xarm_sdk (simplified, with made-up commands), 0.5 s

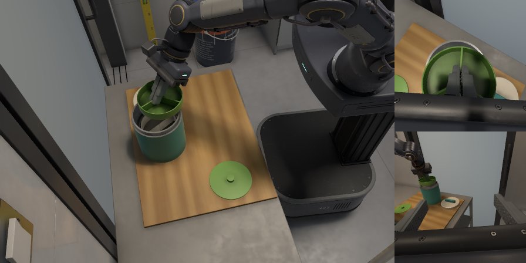R 291 -273 1121, 85 52 -11, 52 -85 0, 110. L 619 208 986, 47 30 -83, 53 -85 0, 2. Base. Camera 531 801 1685, -1 -56 -83, -99 10 -6
right.set_servo_cartesian([291.4, -273.0, 1121.4, 178.9, -83.7, 32.7])
right.set_gripper_position(850)
left.set_servo_cartesian([619.3, 207.6, 986.4, -179.7, -33.6, 31.8])
left.set_gripper_position(14)
base.move(0.0, 0.0, 0.0)

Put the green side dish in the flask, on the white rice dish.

right.set_servo_cartesian([291.8, -272.6, 1121.4, 178.5, -83.7, 33.2])
left.set_servo_cartesian([635.7, 225.4, 952.8, -179.9, -33.6, 31.9])
left.set_gripper_position(1)
